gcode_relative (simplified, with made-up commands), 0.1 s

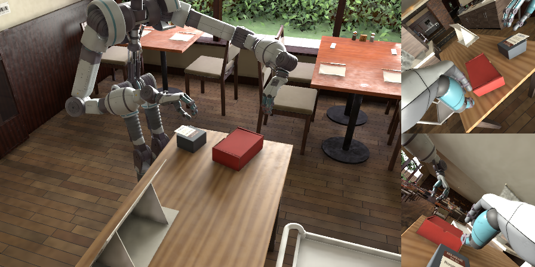R 530 -64 180, 73 20 -65, 63 16 76, 35, tips 21 30 153, 30 86 154, 6 86 154. L 794 231 200, -1 -1 -100, -25 97 0, 20, tips 21 -38 154, 30 -78 155, 6 -78 155. Base. Camera 1750 -1129 1111, -62 57 -54, 68 73 -1

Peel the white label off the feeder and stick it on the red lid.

T1 G91 G1 X0.0 Y0.0 Z0.0 A0.0 B0.0 C0.0 S34.9
T2 G91 G1 X0.0 Y0.0 Z0.0 A0.0 B0.0 C0.0 S20.2
M100 (base) -24.9 -1.2 -0.9
